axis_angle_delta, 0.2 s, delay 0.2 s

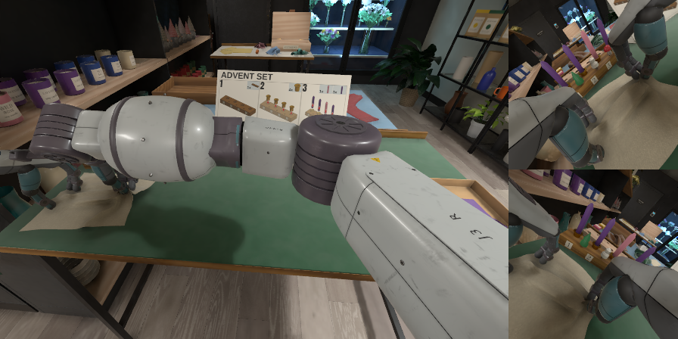R 696 388 43, 2 0 -100, 99 16 2, 0, tips 22 50 152, 30 68 154, 7 64 152. L 679 567 20, 0 -1 -100, -98 19 0, 50, tips 21 -23 153, 30 -93 154, 6 -93 154. Base. Head 4 37. Camera 263 6 447, 80 6 -60, 7 -100 0

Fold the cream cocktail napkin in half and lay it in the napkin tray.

right position: 0.0 0.0 0.0; thumb: 0.2 2.2 -0.9; index: 0.0 -1.5 -0.6; middle: -0.1 -0.2 -0.1
left position: 0.4 -0.1 -0.2; gripper: 1.6; thumb: 0.2 -2.6 -0.6; index: 0.0 1.5 -0.3; middle: 0.0 0.9 -0.2
base: 0.0 0.0 0.0
head: 0.1 0.0
